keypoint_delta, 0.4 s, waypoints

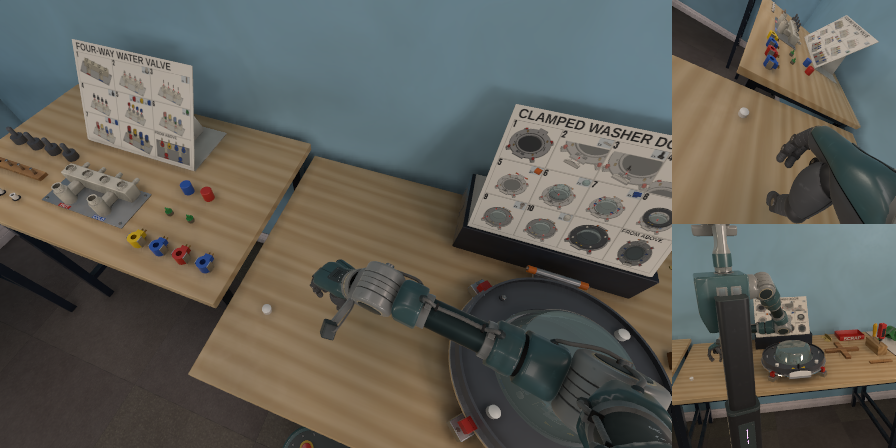R -13 707 287, 1 100 0, -72 1 70, 39, tips 15 20 125, 23 73 126, 7 73 125, -10 40 66, -21 39 59. Base. Camera 1608, 0 82 57, 100 0 0

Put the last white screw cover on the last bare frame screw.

R340555512510499505491499495t500500500i500500500m500500500r500500499l500500499 B500500500
